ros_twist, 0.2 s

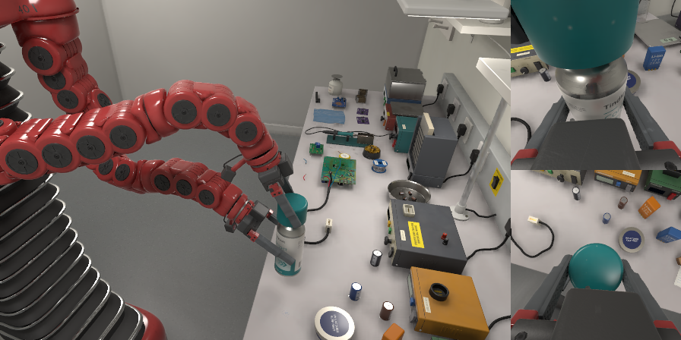R 796 61 1099, 43 15 -89, 32 -95 0, 66. L 804 58 989, 89 -6 -46, -7 -100 0, 66. Camera 921 -526 1601, -29 78 -55, 94 34 0

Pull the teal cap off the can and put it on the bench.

right_twist: {linear: {x: -0.002, y: 0.003, z: 0.070}, angular: {x: 0.00, y: 0.00, z: 0.00}}
right_gripper: {position: 0.052}
left_twist: {linear: {x: 0.000, y: 0.000, z: 0.000}, angular: {x: 0.00, y: 0.00, z: 0.00}}
left_gripper: {position: 0.052}
